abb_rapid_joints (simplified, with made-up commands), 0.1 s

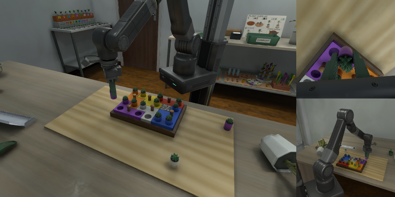R joints -21 44 82 0 54 29, 576 130 117, 0 0 -100, -14 -99 0, 28. Torso joints 416. Base. Camera 715 707 454, -40 -74 -54, -88 48 0
MoveAbsJ [-21.2,43.9,81.6,0.0,54.4,29.3], v10, fine, tool0;
g_MoveTo 27.5;
Set_torso [416.0];
Set_base [0.0,0.0,0.0];

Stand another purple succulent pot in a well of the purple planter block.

MoveAbsJ [-24.5,45.1,82.6,0.3,52.2,32.4], v300, fine, tool0;
g_MoveTo 24.9;
